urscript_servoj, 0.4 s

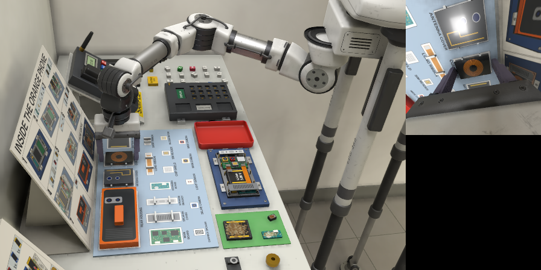R joints 17 99 -94 83 -80 87 -37, 771 246 19, 0 1 -100, 98 22 0, 81. Torso joints 579. Base. Camera 538 1168 777, 1 -81 -58, -100 -7 7
servoj([0.2906, 1.7278, -1.6392, 1.4447, -1.4022, 1.5189, -0.6490])
rq_move(68)
set_torso([0.579])
set_base([0.000, 0.000, 0.0000])

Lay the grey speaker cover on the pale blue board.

servoj([0.2968, 1.7552, -1.6217, 1.4733, -1.3788, 1.5332, -0.5553])
